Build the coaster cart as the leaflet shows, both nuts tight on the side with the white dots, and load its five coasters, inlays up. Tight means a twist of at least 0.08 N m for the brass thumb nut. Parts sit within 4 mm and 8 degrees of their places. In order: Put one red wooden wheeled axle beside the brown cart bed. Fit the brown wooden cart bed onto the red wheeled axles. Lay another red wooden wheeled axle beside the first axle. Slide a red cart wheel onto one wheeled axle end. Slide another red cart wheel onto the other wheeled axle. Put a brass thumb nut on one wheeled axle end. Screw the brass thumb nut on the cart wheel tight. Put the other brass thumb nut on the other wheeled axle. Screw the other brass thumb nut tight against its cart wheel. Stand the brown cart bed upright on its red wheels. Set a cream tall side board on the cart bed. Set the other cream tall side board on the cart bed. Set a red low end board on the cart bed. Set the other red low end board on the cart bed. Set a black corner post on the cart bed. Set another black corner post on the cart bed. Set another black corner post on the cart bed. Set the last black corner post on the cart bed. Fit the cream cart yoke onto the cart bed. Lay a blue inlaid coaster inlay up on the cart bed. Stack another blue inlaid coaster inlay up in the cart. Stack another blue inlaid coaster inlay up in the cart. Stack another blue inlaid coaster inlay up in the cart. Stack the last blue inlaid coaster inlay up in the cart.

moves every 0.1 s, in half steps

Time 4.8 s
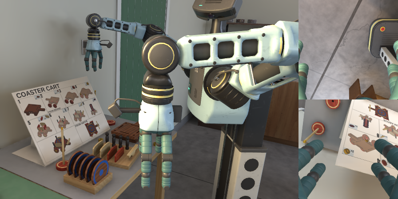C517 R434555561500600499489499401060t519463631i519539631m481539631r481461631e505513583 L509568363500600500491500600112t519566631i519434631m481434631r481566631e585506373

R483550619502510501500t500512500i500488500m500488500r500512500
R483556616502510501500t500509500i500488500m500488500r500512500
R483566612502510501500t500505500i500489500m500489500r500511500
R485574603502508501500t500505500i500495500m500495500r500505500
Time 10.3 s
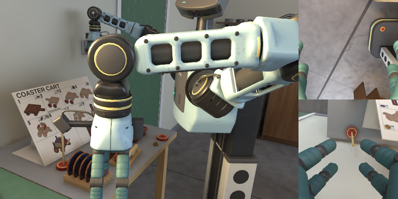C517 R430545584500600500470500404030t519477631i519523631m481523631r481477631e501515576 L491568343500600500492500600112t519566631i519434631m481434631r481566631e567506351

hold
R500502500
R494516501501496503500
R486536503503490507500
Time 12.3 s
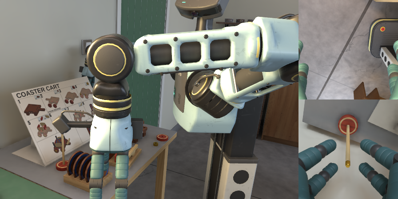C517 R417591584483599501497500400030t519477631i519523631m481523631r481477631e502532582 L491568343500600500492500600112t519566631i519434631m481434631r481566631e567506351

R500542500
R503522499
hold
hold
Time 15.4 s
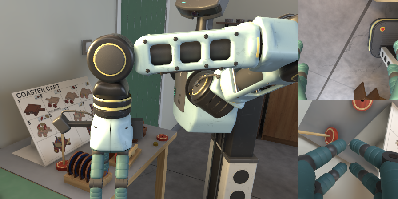C517 R444583576482598496528501404003t519490631i519509631m481509631r481491632e526541592 L491568343500600500492500600112t519566631i519434631m481434631r481566631e567506351

R599462427499458497500r500500499
R590464416499458497500
R578466405499458497500
R567468396498458496500
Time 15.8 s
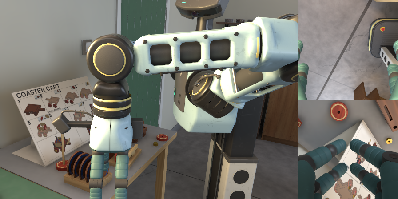C517 R457577563483598493548502412003t519490631i519510631m481510631r481491631e535546593 L491568343500600500492500600112t519566631i519434631m481434631r481566631e567506351

R553470388498458496500
R540472382498458496500
R526474378499458497500
R512478374498458499500
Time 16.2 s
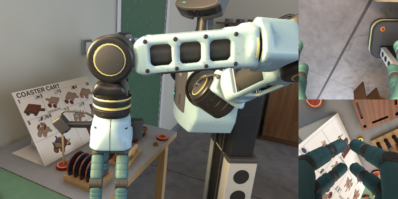C517 R465572541487599489570501429003t519490631i519510631m481510631r481491631e530542593 L491568343500600500492500600112t519566631i519434631m481434631r481566631e567506351

R499484375498458499500e421436481
R490492378497458498500e415428472
R484500394498464499500
R483510417497472501500
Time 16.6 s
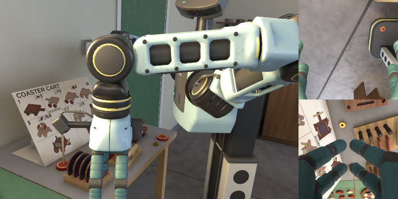C517 R463571521491599487584501446003t519490631i519510631m481510631r481491631e516531588 L491568342500600500492500600112t519566631i519434631m481434631r481566631e567506351

R488514446497482501500
R494510472
hold
hold
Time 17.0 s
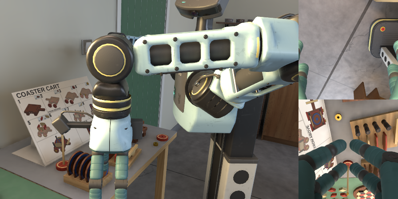C517 R462572516491599486587500451003t519490631i519510631m481510631r481491631e510527586 L491568342500600500492500600112t519566631i519434631m481434631r481566631e567506351

hold
hold
B497497495
B490488481
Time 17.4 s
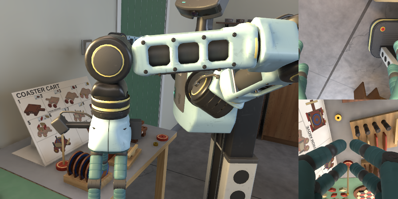C517 R462572517491599486587500450003t519490631i519510631m481510631r481491631e511527586 L490568343500600500493500600112t519566631i519434631m481434631r481566631e567506352

B479477463
B471469449
B467465443
B469466446
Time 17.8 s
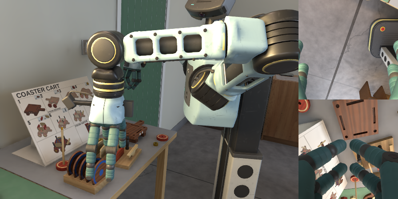C517 R484572547489598486578500438003t519490631i519510631m481510631r481491631e539528605 L485567371500600500508500600112t519566631i519434631m481434631r481566631e562506365

B475473457
B486485475
B493492490
B491486495
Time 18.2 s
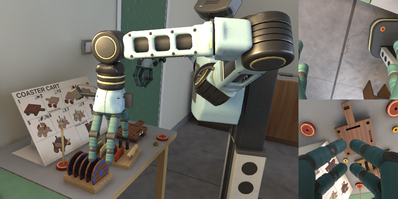C517 R494572557488599488574500433003t519490631i519510631m481510631r481491631e557527614 L484568382500600500514500599112t519566631i519434631m481434631r481566631e559506373

B483474492
B476465489
B476465488
B481472491
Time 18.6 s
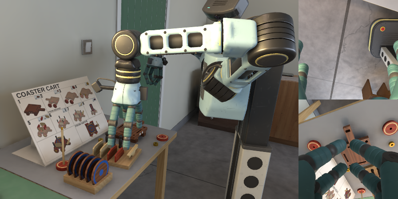C517 R509572574487598487572500431003t519490631i519510631m481510631r481491631e572528626 L494566399499600499518501598112t519566631i519434631m481434631r481566631e567506385

B491486496
hold
hold
hold
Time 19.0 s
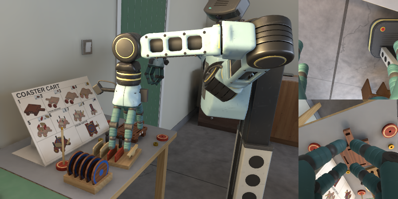C517 R508572573488599488572500431003t519490631i519510631m481510631r481491631e574527629 L492569398501600501518499598112t519566631i519434631m481434631r481566631e568506388

hold
hold
hold
hold
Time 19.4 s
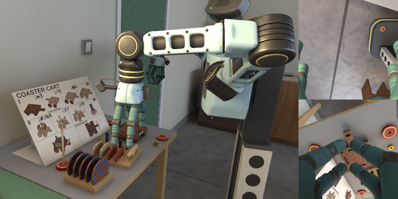C517 R510572575488598488572500430003t519490631i519510631m481510631r481491631e575527629 L493567400500600500518500598112t519566631i519434631m481434631r481566631e569506388

hold
hold
hold
hold
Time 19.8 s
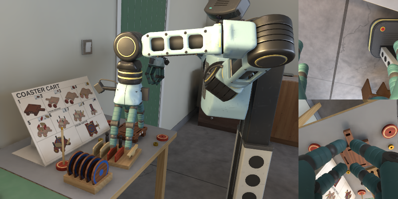C517 R509572574488599488572500430003t519490631i519510631m481510631r481491631e575527629 L493568399500600500518500598112t519566631i519434631m481434631r481566631e569506388

hold
R483508518501500506500
R463520533502498511500
R444540552503498521500
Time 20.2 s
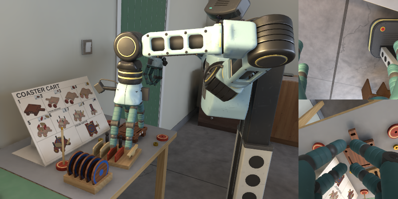C517 R505574577484598488572503431003t519490631i519510631m481510631r481491631e575528629 L493568399500600500518500598112t519566631i519434631m481434631r481566631e568506388

R435558562506496528500t500499500i500501500m500501500r500498500
R430572569507496533500
R429578570507496536500t500497500i500504500m500503500r500496500
R427580569507498536500i500503500
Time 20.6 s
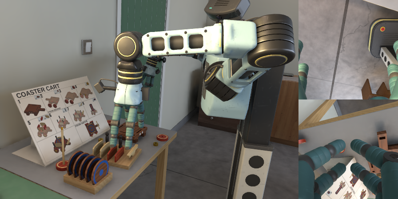C517 R492587589467594490572518433007t519488631i519512631m481511631r481488631e577534631 L493568399500600500518500598112t519566631i519434631m481434631r481566631e569506388

R428582568507498536500t500496500i500505500m500505500r500496500
R428584568506496535500t500497500
R428584568506496535500t500495500i500505500m500505500r500496500
R430584569506496535500
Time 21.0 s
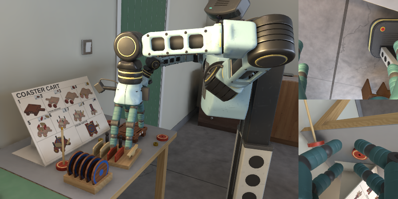C517 R479601600450586492568533435017t519484631i519516631m481516631r481484631e577538631 L493568399500600500518500598112t519566631i519434631m481434631r481566631e569506388

R430584566506498535500t500495500i500504500m500505500r500495500
R430586566506498535500t500497500i500503500
R428586565504496537500t500496500i500505500m500505500r500495500
R428586565504496537500
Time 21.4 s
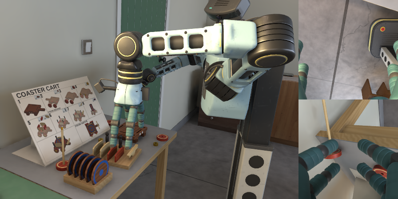C517 R465616612434575493561548437026t519479631i519521631m481521631r481479631e571541630 L493568399500600500518500598112t519566631i519434631m481434631r481566631e569506388

R428584565504496537500t500497500m500503500r500497500
R428582560504498537500
R431578557506496535500
R441568545503498528500
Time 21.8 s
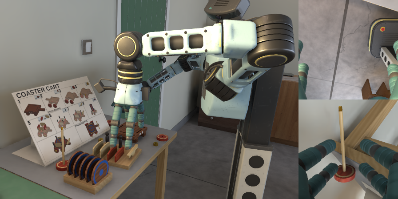C517 R454628621422562492553559440030t519477631i519523631m481523631r481477631e560550626 L493568399500600500518500598112t519566631i519434631m481434631r481566631e569506388

R452552533503498521500
R471532519
hold
R496502502501502503500
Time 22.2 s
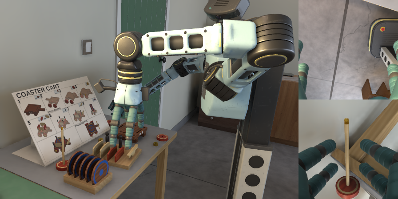C517 R447635625417555492548564441030t519477631i519523631m481523631r481477631e553557621 L493568399500600500518500598112t519566631i519434631m481434631r481566631e569506388

hold
hold
hold
R486508500t500501500i500498500
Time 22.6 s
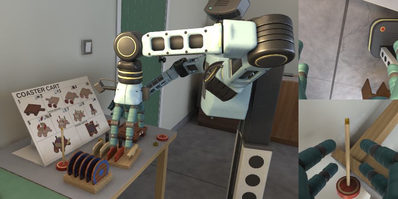C517 R447635625416554493548565440030t519477631i519523631m481523631r481477631e553558621 L493568399500600500518500598112t519566631i519434631m481434631r481566631e569506388

R472516498t500504499i500493498m500494499r500506499
R459522497t500502500i500498500m500498500r500502500
R459522497t500505499i500492498m500493498r500507498
R463520497t500500501i500502501m500501501r500499501
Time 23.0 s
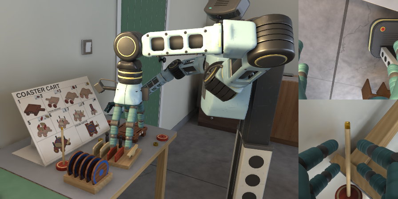C517 R440639624416554492548565440020t519481631i519517630m481519630r481482630e545560615 L493568399500600500518500598112t519566631i519434631m481434631r481566631e569506388

R472516498
R482510498t500498500i500504501r500497501
R489504498t500499500
hold
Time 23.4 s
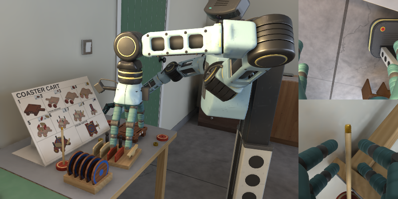C517 R437641624416554492548565441025t519479631i519521631m481521631r481479631e540563610 L493568399500600500518500598112t519566631i519434631m481434631r481566631e569506388

hold
hold
Rt500505500i500495500m500494500r500505500
hold
Rt500506500i500495500m500494500r500505500
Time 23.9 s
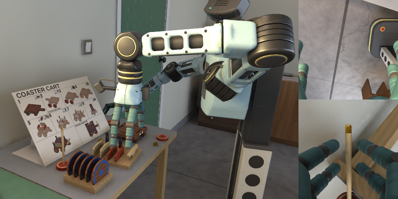C517 R437641624416554493548565441019t519482631i519518631m481517631r481482631e539563609 L493568399500600500518500598112t519566631i519434631m481434631r481566631e569506388

Rt500506500i500495500m500494500r500505500
Rt500506500i500495500m500494500r500505500
Rt500506500i500495500m500494500r500505500
Rt500506500i500495500m500494500r500505500
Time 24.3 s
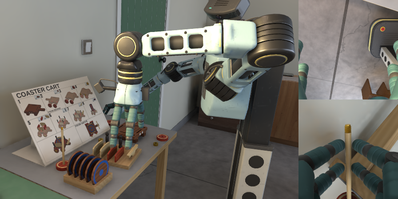C517 R437641624416554493548565441009t519488631i519513631m481512632r481487631e539563609 L493568399500600500518500598112t519566631i519434631m481434631r481566631e569506388

Rt500502500i500495500m500499500r500505500
Rt500506497i500492496m500491496r500507497
Rt500516491i500475486m500475485r500523487
Rt500526483i500463473m500462472r500536474
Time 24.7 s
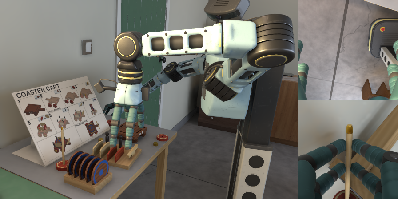C517 R437641624416554493548565440002t519492631i519510631m481509631r481490631e539563609 L493568399500600500518500598112t519566631i519434631m481434631r481566631e569506388

Rt500527482i500460469m500460468r500539470
Ri500462470
Rt500522485i500465472m500465471r500534473
Rt500499503i500499502m500500502r500500502
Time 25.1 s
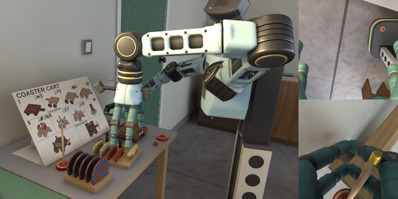C517 R437641624416554493548565441000t519497628i519506629m481504629r481495629e539563609 L493568399500600500518500598112t519566631i519434631m481434631r481566631e569506388

Rm500504502
Rr500500502
Rt500506497i500489495m500490495r500509496
Rt500517490i500472483m500472484r500526485
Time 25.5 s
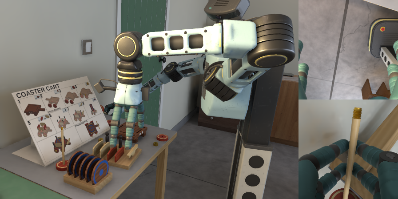C517 R437641624416554493548565441000t519495631i519507632m481507631r481494631e539563609 L493568399500600500518500598112t519566631i519434631m481434631r481566631e569506388

R503496499503500499500t500526482i500461469m500460470r500537471
R504490501511500495500t500526481i500460466m500461467r500538468
R503482502517500492500m500463468
R503478502522500488500t500525483
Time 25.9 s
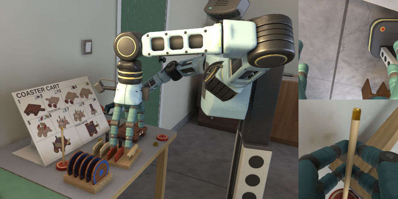C517 R437640624418557495549567444000t519497629i519506631m481503630r481496630e540561611 L493568399500600500518500598112t519566631i519434631m481434631r481566631e569506388

R504476501523500487500
R503474499525500488500
R503476499525500488500
R504476498525500488500e492472504
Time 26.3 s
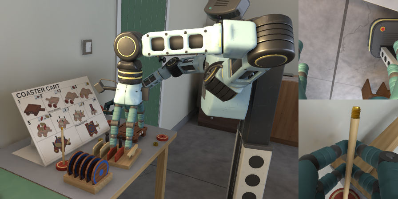C517 R437636625422563504554570454000t519497629i519506631m481503630r481495630e541557613 L493568399500600500518500598112t519566631i519434631m481434631r481566631e569506388

R501476498525500488500e489466498
R502476497526500486500e489472498
R501476496524500485500e492482497
R501478496524500485500
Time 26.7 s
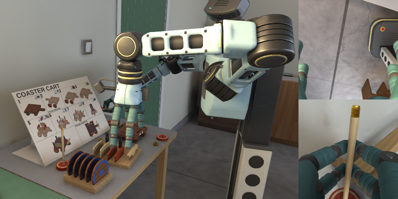C517 R437633625427567514560572465000t519497629i519506631m481503630r481495631e540552614 L493568399500600500518500598112t519566631i519434631m481434631r481566631e569506388

R499478494523500487500
R500478493525500488500e490490493
R500478493525500488500e490496493
R498478492525500488500e489496491
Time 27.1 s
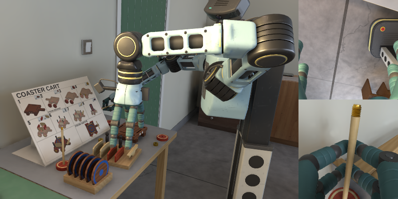C517 R437629624433570525565572475000t519497629i519506631m481503630r481495630e539550613 L493568399500600500518500598112t519566631i519434631m481434631r481566631e569506388

R497476491525500488500
R497476491525500488500
R497476491525500488500
R498478489526500486500
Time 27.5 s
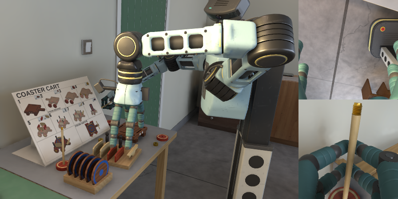C517 R436625623438570535571569486000t519497629i519506631m481503630r481494631e536548611 L493568399500600500518500598112t519566631i519434631m481434631r481566631e569506388

R496478488526500486500
R496478488525500488500
R496480488525502488500
R494480487525502488500
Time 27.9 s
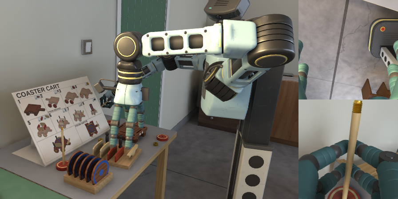C517 R435622621443569544575565495000t519497629i519506631m481503630r481494631e533546607 L493568399500600500518500598112t519566631i519434631m481434631r481566631e569506388

R494482487522500488500
R497488491516500491500
hold
hold
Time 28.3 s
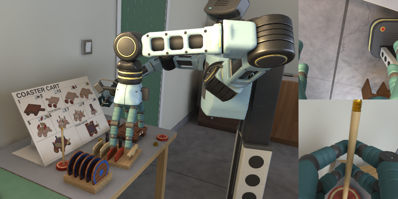C517 R434619619447567553580560503000t519497629i519506631m481503630r481494631e529546603 L493568399500600500518500598112t519566631i519434631m481434631r481566631e569506388

hold
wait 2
R503498502
R503500502
hold
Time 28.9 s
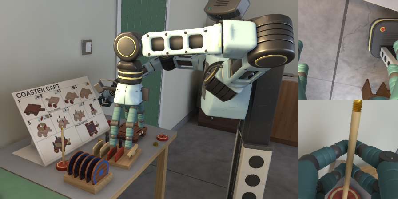C517 R434619619448567553580560503000t519497629i519506631m481503630r481494631e529546603 L493568399500600500518500598112t519566631i519434631m481434631r481566631e569506388

R503500502
hold
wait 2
R499492497508500496500
R497486493517500492500e487506479
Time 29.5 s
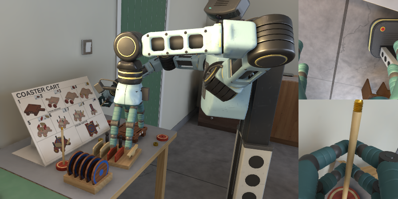C517 R434619619448567554580560503000t519497629i519506631m481503630r481494631e529546602 L493568399500600500518500598112t519566631i519434631m481434631r481566631e569506388

R495482489524500489500e481510471
R496482488525500488500
R496480488526500486500
R496480485526500486500
